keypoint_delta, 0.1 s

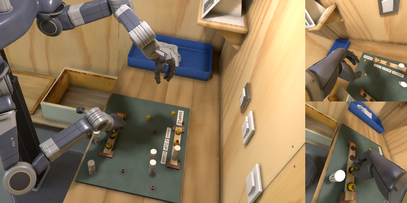R -89 938 723, 0 100 0, 49 0 87, 7, tips 15 35 124, 25 55 126, 6 59 125, -10 43 56, -22 42 51. L 105 662 785, -1 100 -9, -76 -6 -65, 28, tips 15 -25 124, 24 -68 125, 6 -69 125, -10 -40 66, -22 -39 60. Base. Camera 996, 7 71 70, 100 -10 0

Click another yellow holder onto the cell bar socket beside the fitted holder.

R500504499503501507496501494t503526489i496487494m499486493r500500500l501499501 L500500500496500497503500503t500500500i500500500m500499500r500500501l500500500 B500500500
